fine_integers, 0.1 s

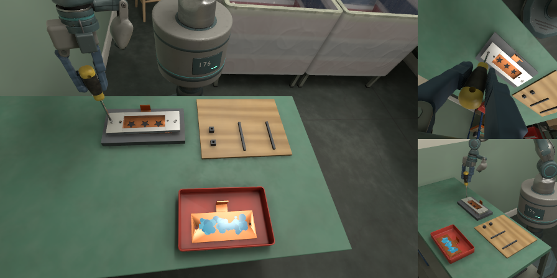R 357 -441 186, 20 -8 -98, 2 100 -7, 30. Base. Camera 818 -426 604, -41 33 -85, 47 88 11
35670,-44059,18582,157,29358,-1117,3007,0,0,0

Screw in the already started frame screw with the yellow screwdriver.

35139,-44482,18640,-6677,28491,-366,2186,4,9,0
